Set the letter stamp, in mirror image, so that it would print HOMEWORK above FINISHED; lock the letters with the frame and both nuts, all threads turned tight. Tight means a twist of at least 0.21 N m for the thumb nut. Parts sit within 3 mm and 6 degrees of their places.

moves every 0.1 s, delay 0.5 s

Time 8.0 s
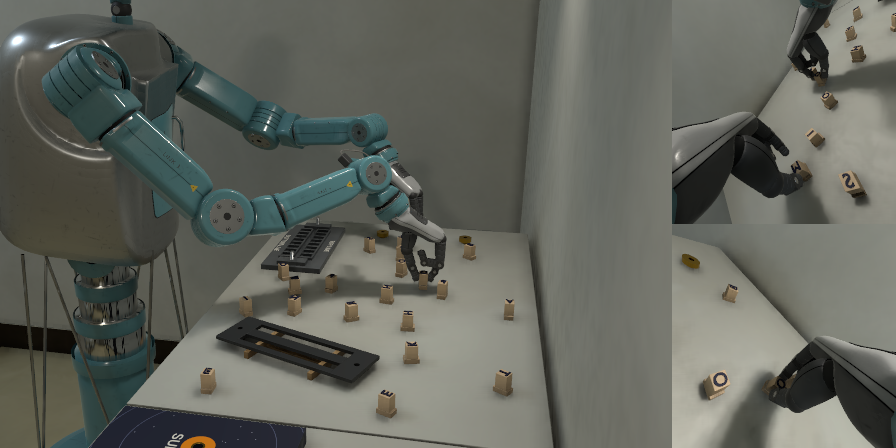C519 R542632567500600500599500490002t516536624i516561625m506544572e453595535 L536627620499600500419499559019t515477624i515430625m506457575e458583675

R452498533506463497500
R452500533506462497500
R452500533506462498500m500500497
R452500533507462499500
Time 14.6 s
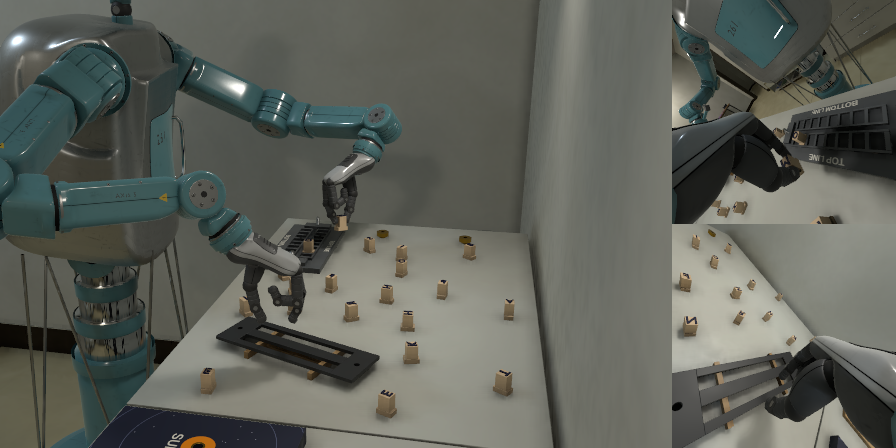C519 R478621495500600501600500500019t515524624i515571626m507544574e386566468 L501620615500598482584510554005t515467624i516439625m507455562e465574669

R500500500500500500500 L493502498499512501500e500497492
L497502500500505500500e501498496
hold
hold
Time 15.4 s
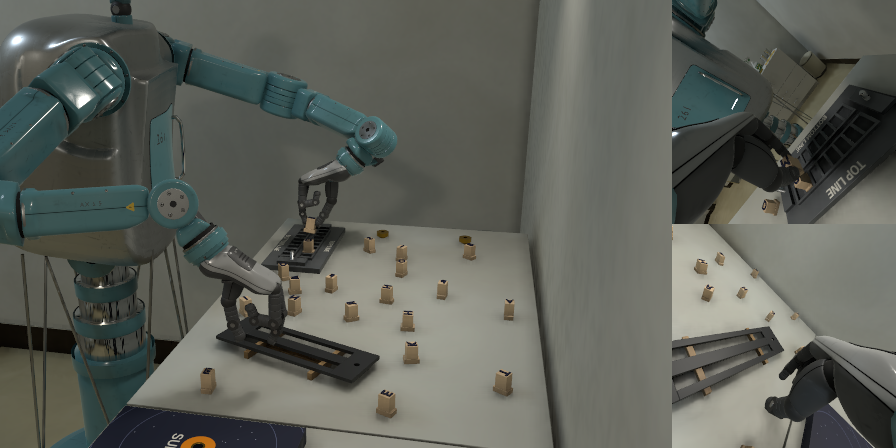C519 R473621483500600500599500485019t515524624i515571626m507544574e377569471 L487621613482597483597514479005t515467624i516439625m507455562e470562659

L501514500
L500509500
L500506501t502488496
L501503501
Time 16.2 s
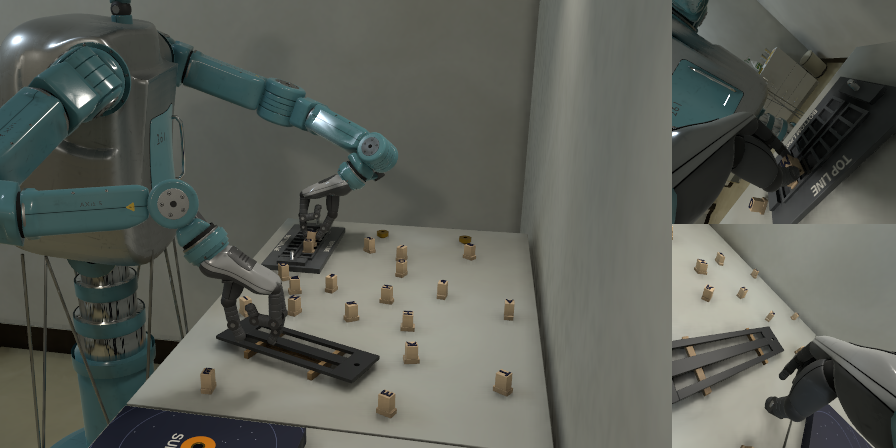C519 R473621483500600500599500485019t515524624i515571626m507544574e378569471 L488629613481597482597515479005t515467624i516439625m507455562e469566655

L497502496510500491500
L495504495512499488500
L494504495511499488500
L496503497506500493500
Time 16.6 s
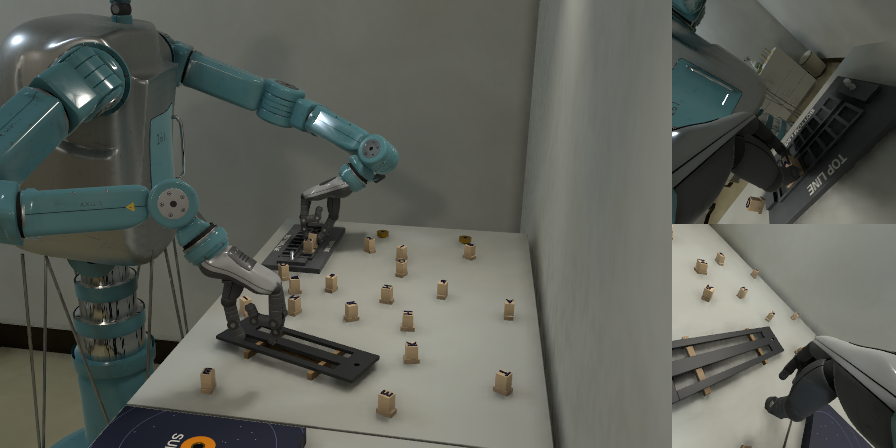C519 R473621483500600500599500485019t515524624i515571626m507544574e378569471 L488630614481597482597515479004t516467624i516439625m507455562e469566654

hold
L500500500500500500500
hold
R499500500 Lt501491498i501509497
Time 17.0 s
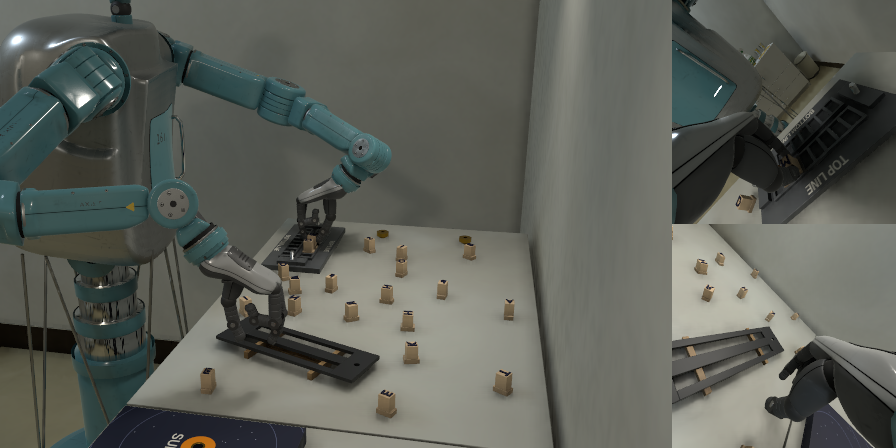C519 R473621483500600500599500485019t515524624i515571626m507544574e378569471 L487631613495600496598505481004t516467624i516439625m507455562e469565656

R493500498 Lt500497499i500503499
R483500496 Lt500501500i500499500
R469505492 L500499500t500501500i500499500
R460510489e458505525 L500499499t500502500i500498500
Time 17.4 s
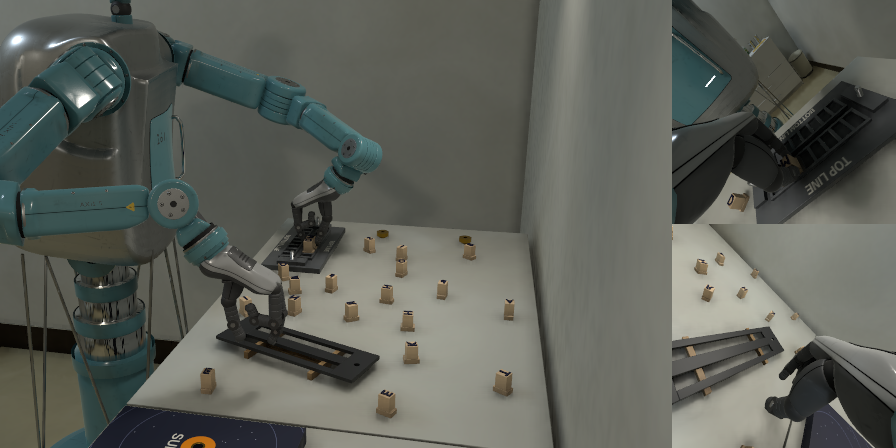C519 R473621483500600500599500485019t515524624i515571626m507544574e378569471 L487631613499600500598501481004t516467624i516439625m507455562e469565656

R465514490e465510527 L501499499t500502500i500498500
R477515494 L501498499t500506500i500494500m500500502
R489510497 L502494500t500507500i500493500
R496504499 L502489499m500501506
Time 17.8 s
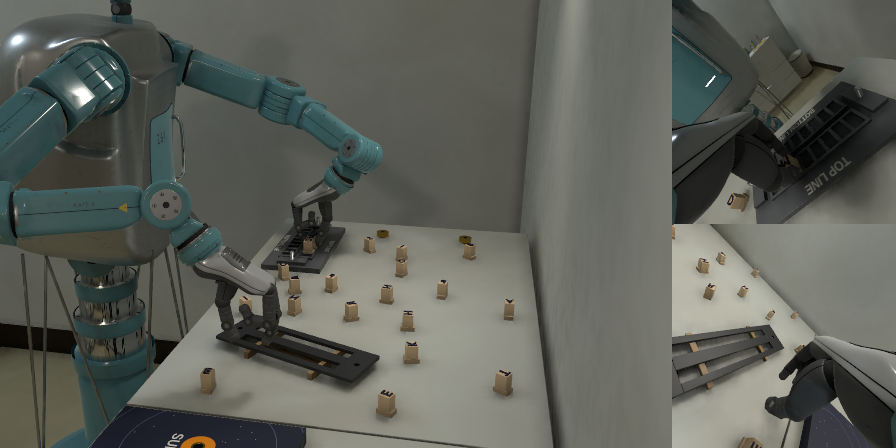C519 R469621482500600500599500485019t515524624i515571626m507544574e374569473 L487631613499600500598501481006t516468624i515438625m507455562e469565656

L504486495501495500500m500500506
L508486488502488500500m499500506
L514489479502478500500m499500506
L519493471503469500500e500493473
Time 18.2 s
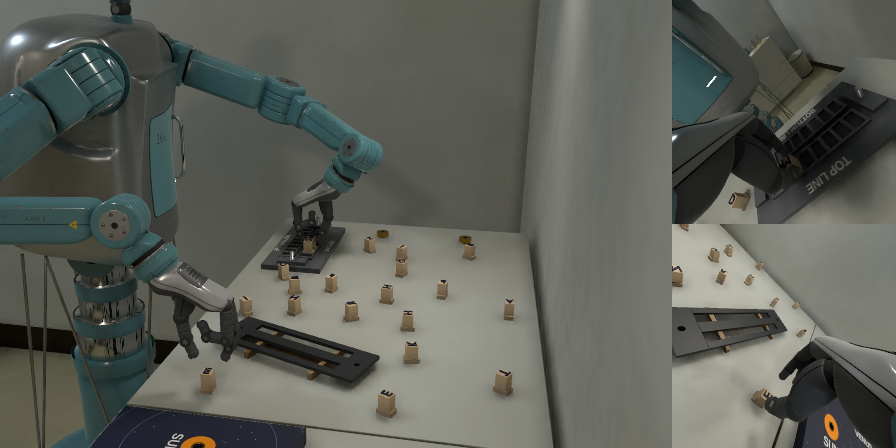C519 R456626478500600500599500485019t515524624i515571626m507544574e360572483 L487631612499600500598501481010t515471624i516435625m507455563e470565656

L522497469503464500500e498494468
L525499471503462500500m500500502e495496466
L524500476503461501500
L524500480503461501500
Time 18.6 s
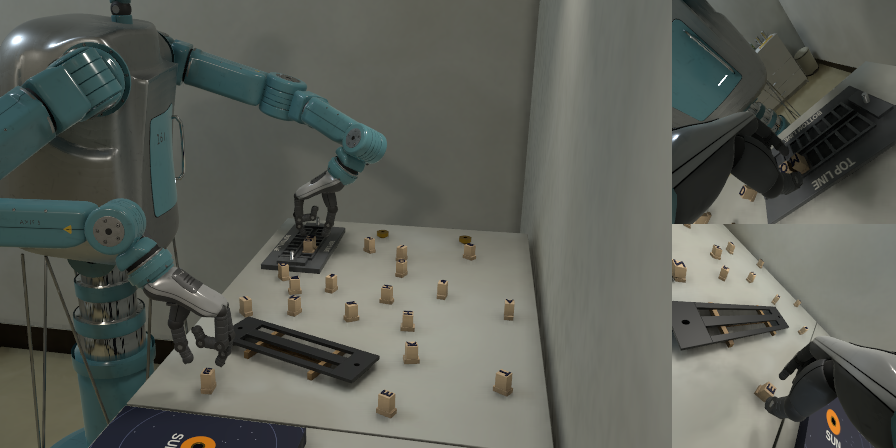C519 R454627478500600500599500485019t515524624i515571626m507544574e359572483 L489625610499600501599502490018t515476624i515430625m507456569e470562654

L524500484503461502500e492494475
L524501488503461502500e498498494
L523501493502465502500e503502511
L522501497501469502500e506505523
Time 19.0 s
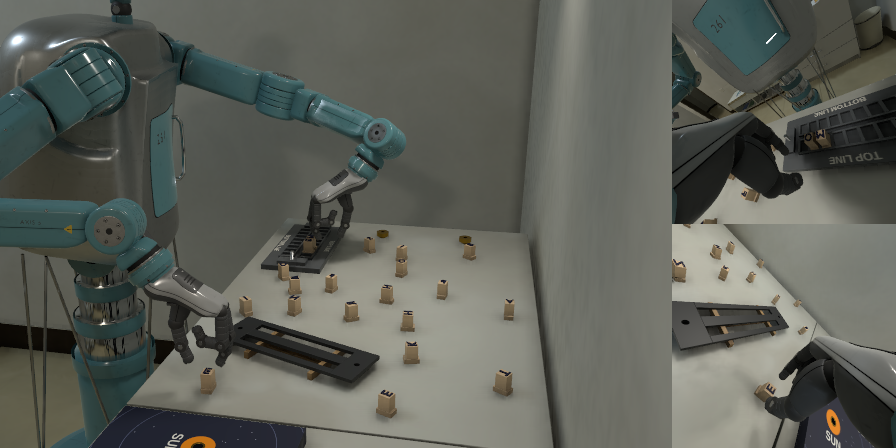C519 R455627478500600500599500485019t515524624i515571626m507544574e359572483 L498623598496600505592502539018t515476624i516429625m506456574e469560641

L522501500501470502500e508507535
L522501504501466503500e508509545
L523501508500462503500e506510548
L524500512499461503500e502509546
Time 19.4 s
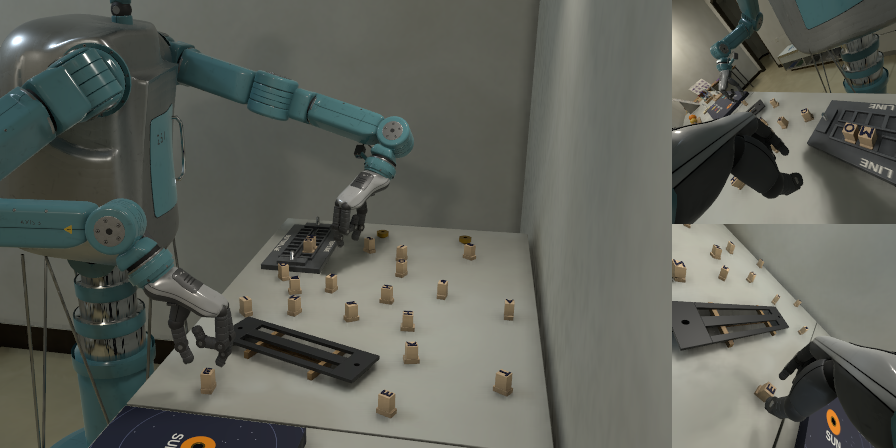C519 R454627478500600500599500485019t515524624i515571626m507544574e359572483 L508623591490599506555501583018t515477624i516429625m506456574e467559632

L523500516499461503500
L523500520498461503500
L522501524498462503500
L521502527498463503500
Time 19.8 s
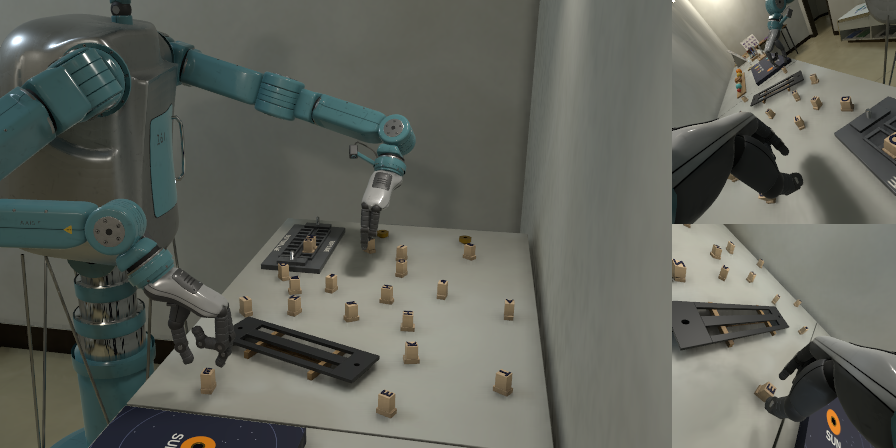C519 R455627478500600500599500485019t515524624i515571626m507544574e359572483 L517624591484599502511500599018t515477624i516429625m506456574e470561645

L518504525497468503500e497494527
L513509519498477502500
L507510512499486501500
L503506505
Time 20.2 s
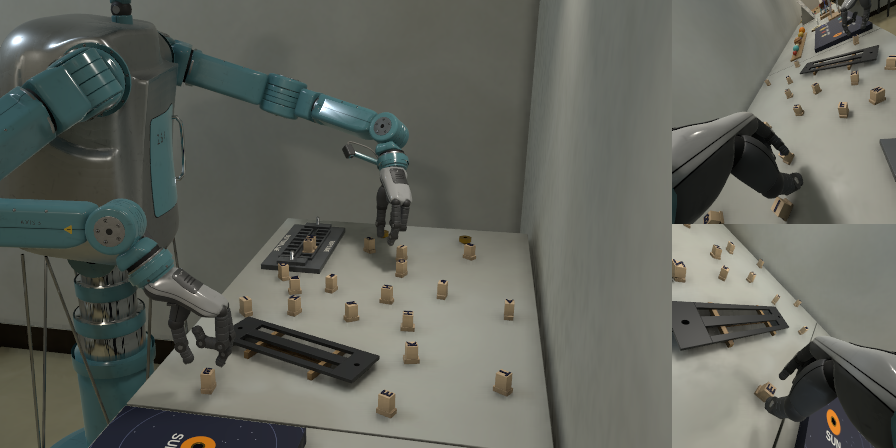C519 R455627478500600500599500485019t515524624i515571626m507544574e359572483 L527623597482598490454500589018t515477624i516429625m506456574e470564664

L501502501
L500500500500500500500
hold
L500500500
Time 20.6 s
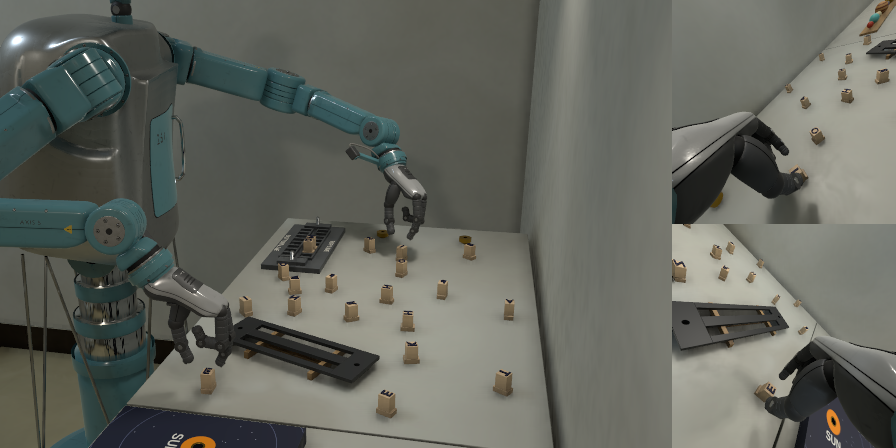C519 R454627478500600500599500485019t515524624i515571626m507544574e359572483 L535625607485597479420500560018t515477624i516429625m506456574e468562675

R501504500t500504500i500494500
R503516500t500505500
R504522500i500493500
R502515500t500504500i501493500
R500506500t500504500i501493500
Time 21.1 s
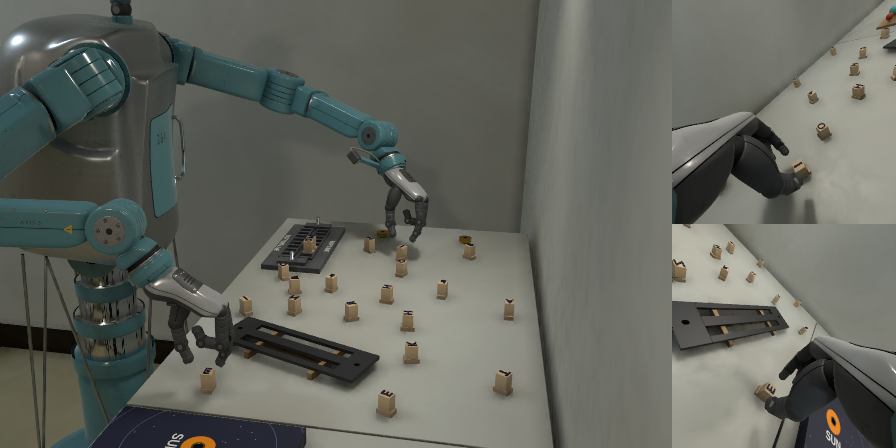C519 R454627478500600500599500485019t515524624i515571626m507544574e359572483 L535627608486597478417500555018t515477624i516429625m506456574e468563676

R500501500i501493500
Rt499504500i500493500
R500500500500501500500t500501500i500497499
Rt500506498i501493497m500500499
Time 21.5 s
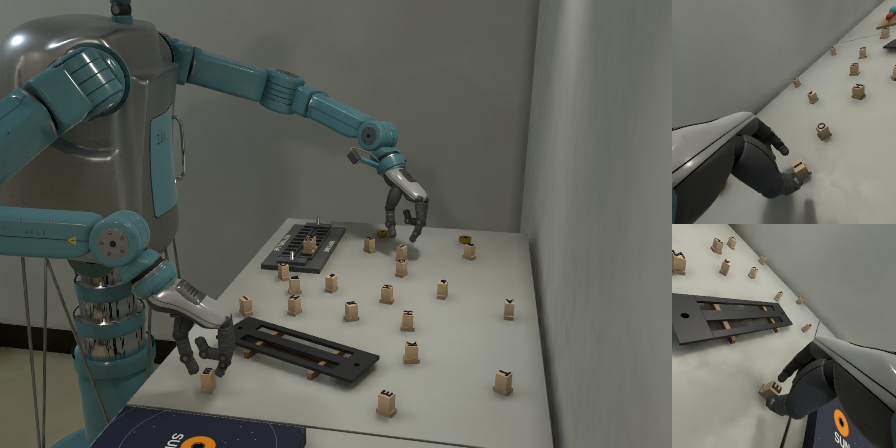C519 R455633478499600500599501485012t515528624i515565626m507544574e360574483 L535627608486597478417500555018t515477624i516429625m506456574e468563676

Rt501512496i502489495m500500497
R500497500t501514496i502487495
R500490501m500500497
R503481505499498499500m500500497
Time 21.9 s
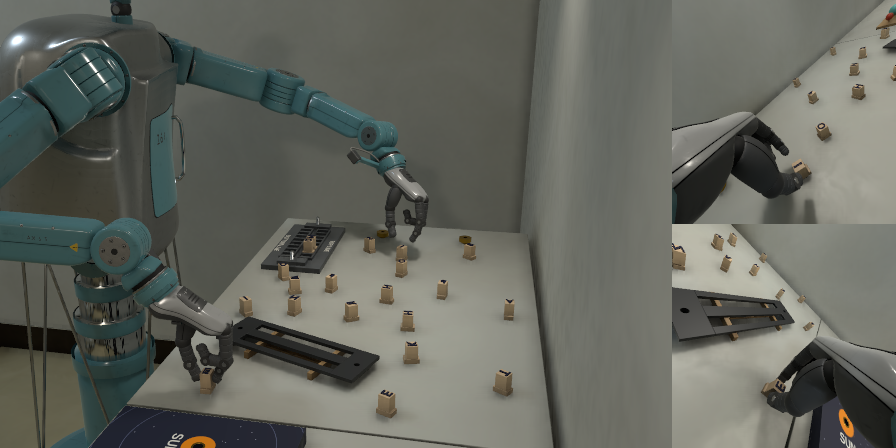C519 R456634478500600500599500485006t515530625i516559626m507544574e360575484 L535627608486597478417500555018t515477624i516429625m506456574e468563676

R510472514499495499500t502513496m500500497
R518471525499492499500m500500497
R526479540499489499500
R531489550499486498500m500500497
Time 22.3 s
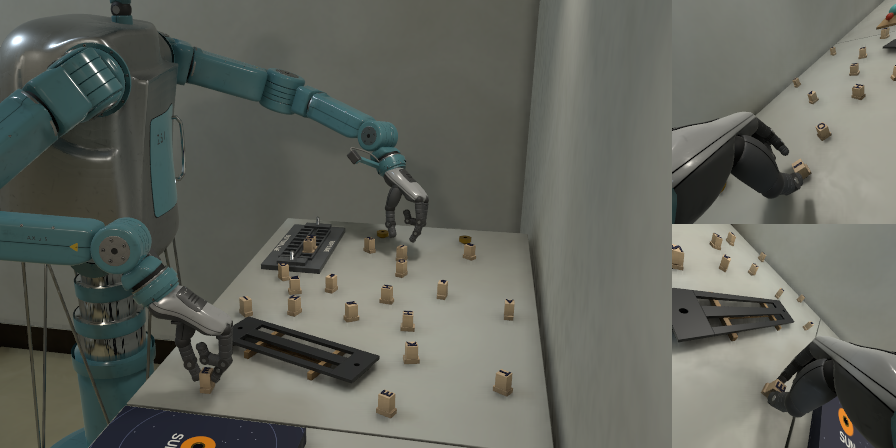C519 R456634478500600500599500484005t515531624i516557625m507544572e360575484 L535627608486597478417500555018t515477624i516429625m506456574e468563676

R532495554499484498500
R530499555499483498500
R527500556499483497500m500500497
R525500557500483497500
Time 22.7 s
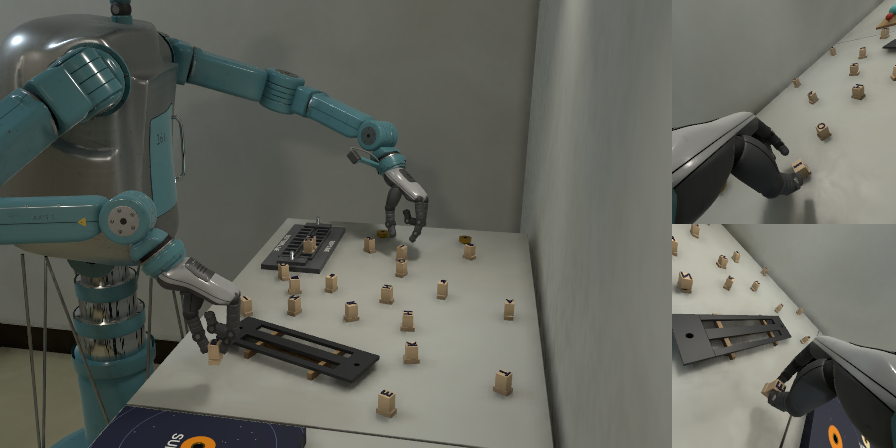C519 R459623484501600499600499491004t515531624i516557625m507544569e363573481 L535627608486597478417500555018t515477624i516429625m506456574e468563676

R523500557500484497500
R521500557500484497500e545529515
R518500558501483497500e539536525
R516500559501483497500
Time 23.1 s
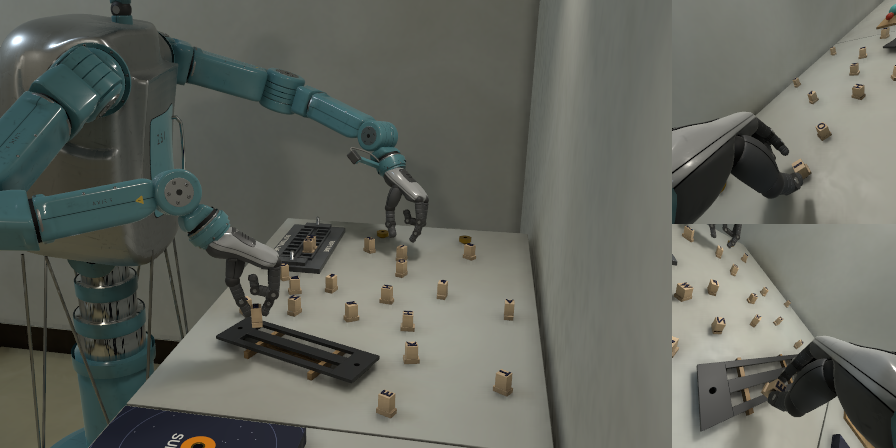C519 R473620506504600497599497513004t515532624i516557625m507544566e381574473 L535627608486597478417500555018t515477624i516429625m506456574e468563676

R513500559501483497500
R511500559501483497500
R508499559501483497500
R506499559501483497500
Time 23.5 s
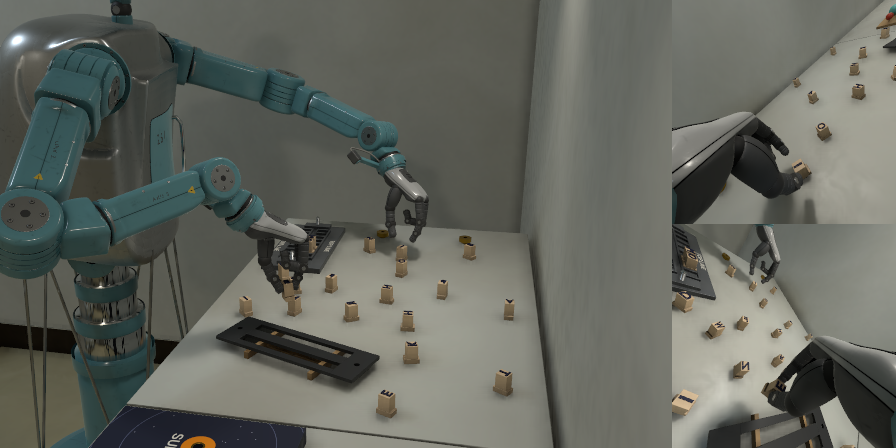C519 R482620530509600497593493536004t515532624i516557625m507544564e402581474 L535627608486597478417500555018t515477624i516429625m506456574e468563676

R504500559501484497500
R501500559501484497500
R499500559501483497500
R497500560501483498500
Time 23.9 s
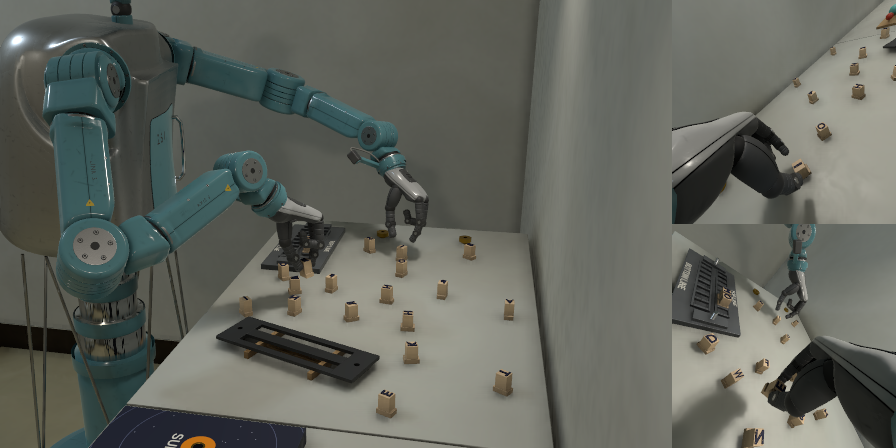C519 R488621556513599500581489558004t515532624i516557625m507544563e418594488 L535627608486597478417500555018t515477624i516429625m506456574e468563676

R494500561502484498500
R492499561502484497500
R489499561502484497500
R487500559502484498500
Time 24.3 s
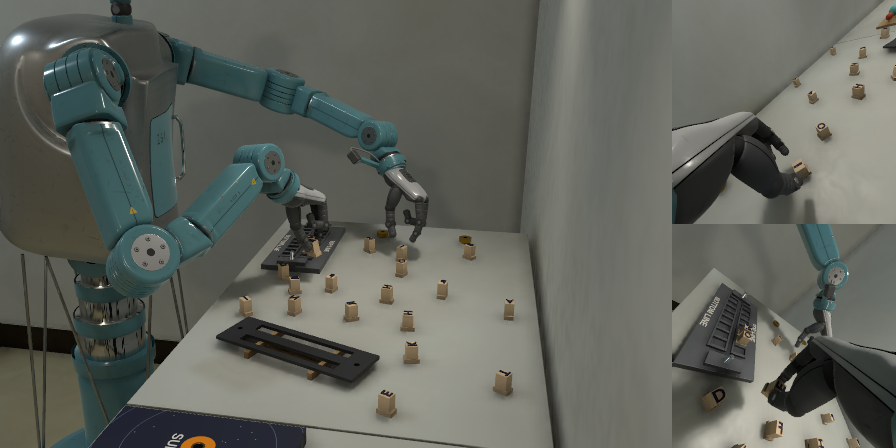C519 R490621581516599504564486576004t515532624i516557625m507544563e430601503 L535627608486597478417500555018t515477624i516429625m506456574e468563676

R487500555502485498500
R488500545502487499500
R492501529502492499500
R496502515501496499500
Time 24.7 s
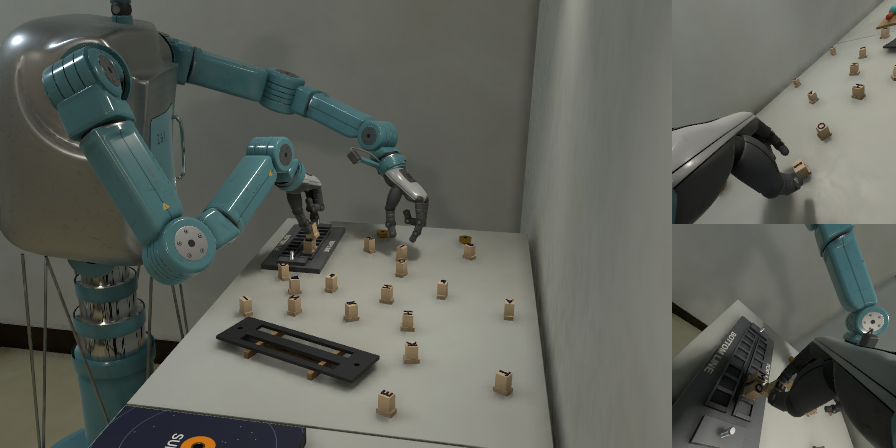C519 R487620608518598510543483589004t515532624i516557625m507544563e440603521 L535627608486597478417500555018t515477624i516429625m506456574e468563676

hold
hold
R500500499
hold
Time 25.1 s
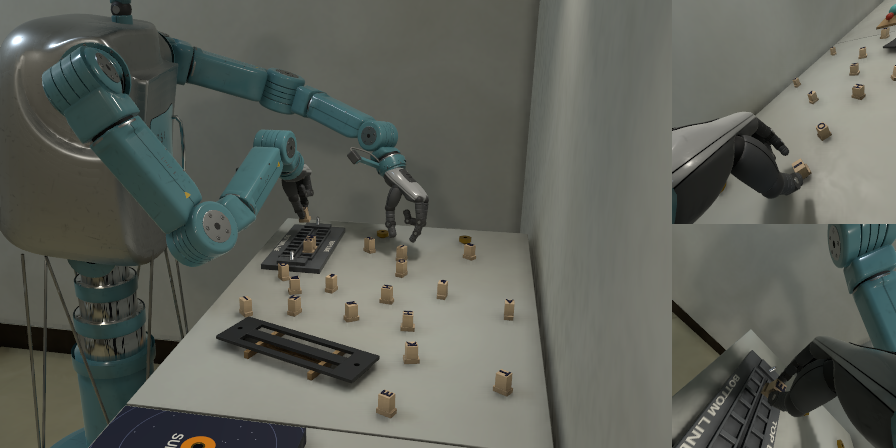C519 R482621631518597516522480596004t515532624i516557625m507544563e445601537 L535627608486597478417500555018t515477624i516429625m506456574e468563676

R500503500500501501500
R501511501501502501500
R502517501501502501500
R501517500
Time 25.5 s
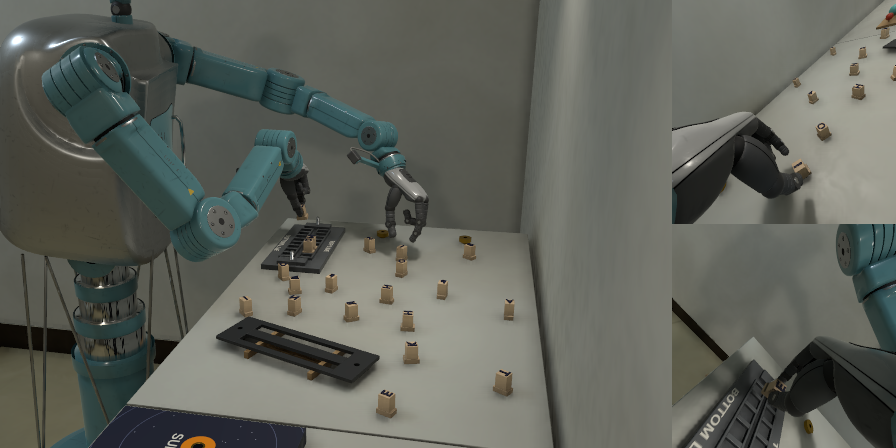C519 R481621635518597517518479596004t515532624i516557625m507544563e446601539 L535627608486597478417500555018t515477624i516429625m506456574e468563676

R501512500
R500509500
R499505500
R499503499
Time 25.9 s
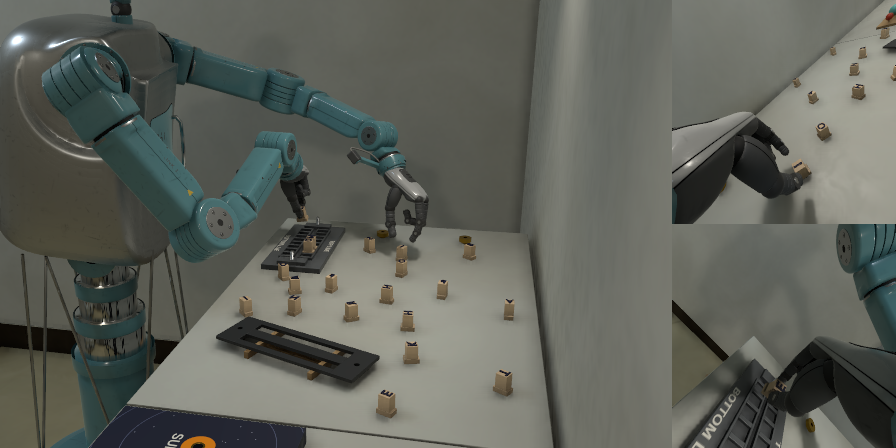C519 R481623635518597518519479596004t515532624i516557625m507544563e445602539 L535627608486597478417500555018t515477624i516429625m506456574e468563676

R498501498
R497500498
R499501500498500502500
R502503502493500506500
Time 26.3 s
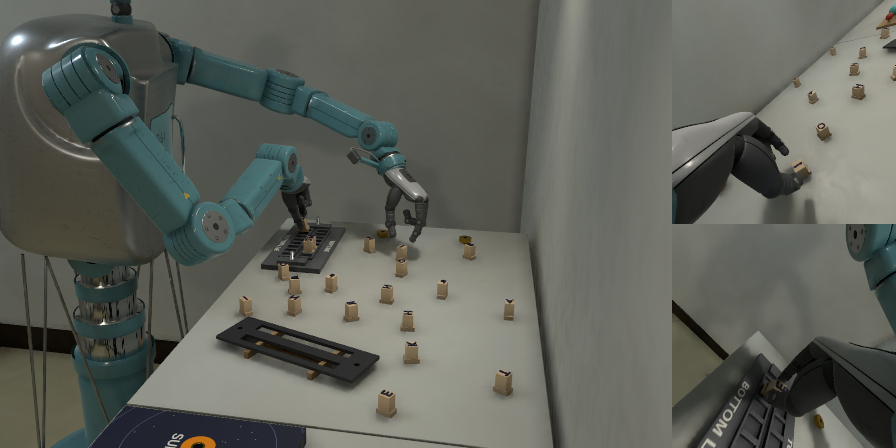C519 R481629635517597518520479596004t515532624i516557625m507544563e443603539 L535627608486597478417500555018t515477624i516429625m506456574e468563676

R505504504489500510500
R505505505488500512500
R505504505490500511500e517484519
R503502503495500506500e511489510
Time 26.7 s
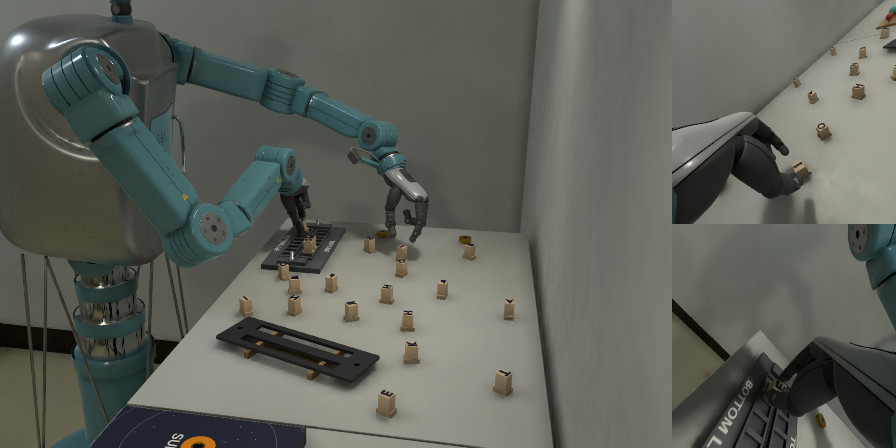C519 R480629635517597518520479596004t515532624i516557625m507544563e442603538 L535627608486597478417500555018t515477624i516429625m506456574e468563676

hold
hold
hold
R500500500t501508498i501492498 L499512496t500497500i500504500
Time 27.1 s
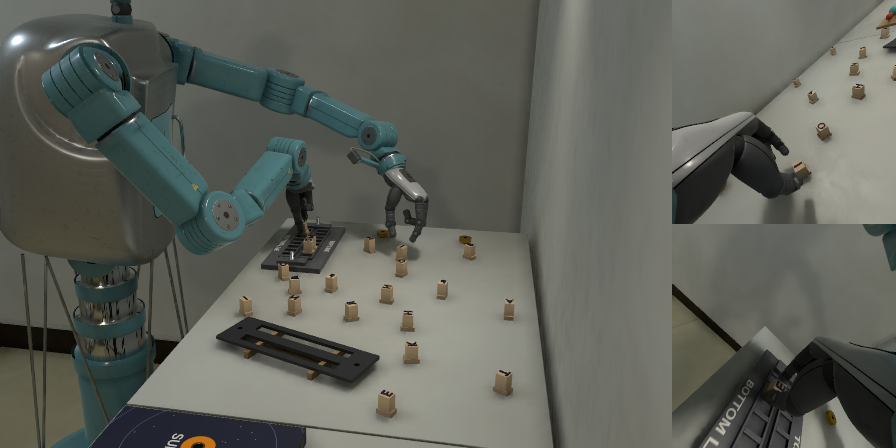C519 R481631636505600505522494597004t515532624i516558625m507544563e448599545 L535627608486597478417500555018t515477624i516429625m506456574e468563676

Rt500501500i500499500e505497497 L499522493t500496500
R500499500t500499500i500501500 L499519494i500504500
R500499500500500500500t500498500i500501500e506495496 L500508497t500497500i500505500
Rt500498500i500502500e505496497 Lt500497500
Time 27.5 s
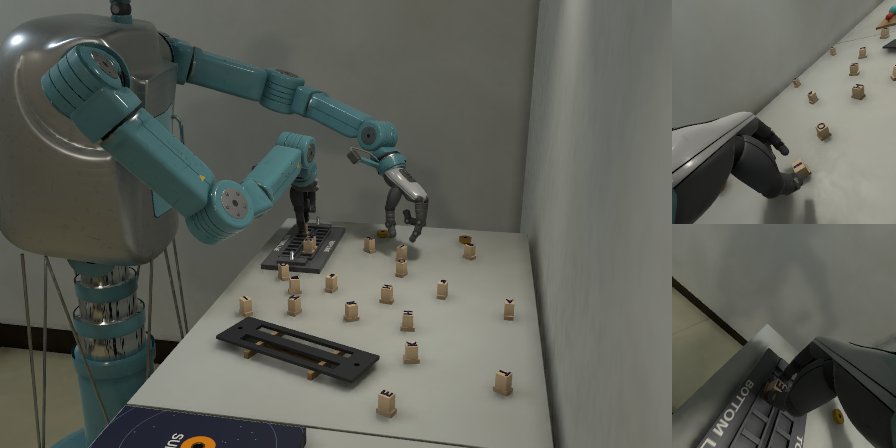C519 R482631636500600500522500597004t515532624i516557625m507544563e450596548 L535627608486597478417500555018t515477624i516429625m506456574e468563676

R500499500t500498500i499502500 Li500505500
R500494500t500493500i499510499m500500502 Lt500497500i500505500
R500488498t500492500i499511499m500497504 Lt500497500i500505500
R502485492500496500500t500495500m500499507 Lt499497500i500505500
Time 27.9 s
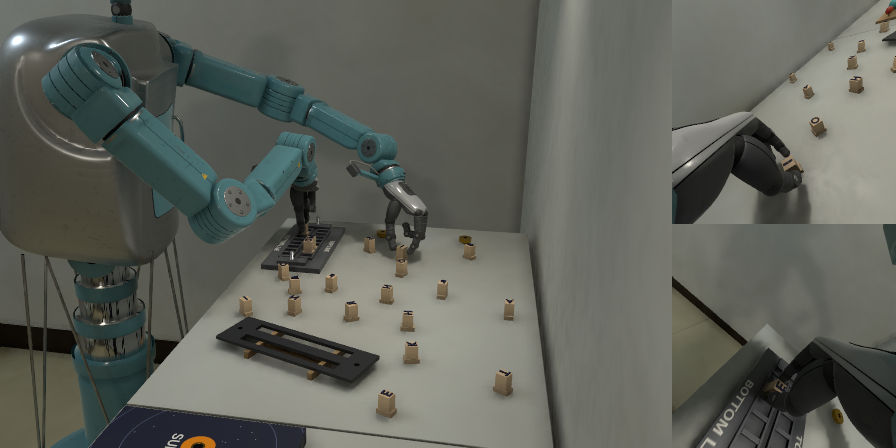C519 R482631636500600500522500597007t515530624i516559626m507544563e452595547 L535634606485597478417500555013t516473624i516433625m506456574e468566672

R505485482500490500500t500499500i500504500m500500504 Lt499497500i500505500
R509488465500482500500m499501506 L500493500t500498500i500503499
R511493451500475500500m499501504 L498485501500501500500t501493498i501507497m500500497
R513496443500470500500 L490475502501507501500t502488496i502512495
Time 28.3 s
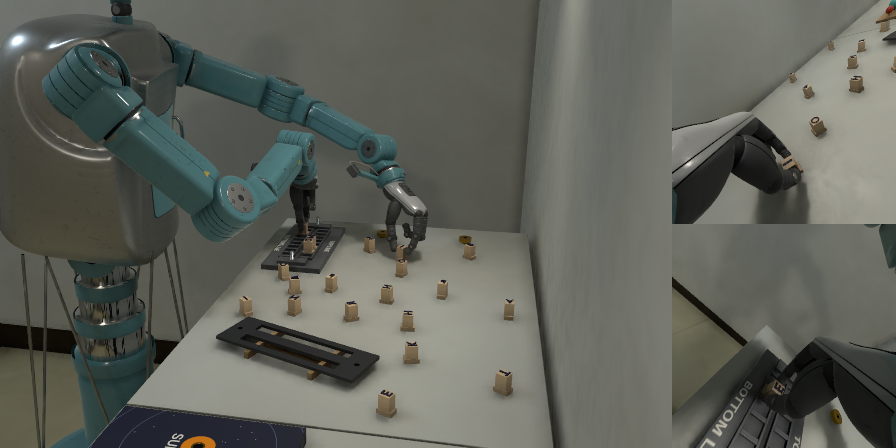C519 R482629636500600500522500597014t515526624i515564625m507544564e453594546 L535634606486597478417500555007t516470624i516439626m506456574e468567672

R514499440500468501500m500500502 L478470504503514501500m500500497
R515500439500468501500 L463475507505523501500t501487496i502512496m500500497e497483525
R515500439499468500500m500500501 L449485509506530501500m500500497e495488525
R515500438499468500500 L442493511507534501500m500500497e493493524
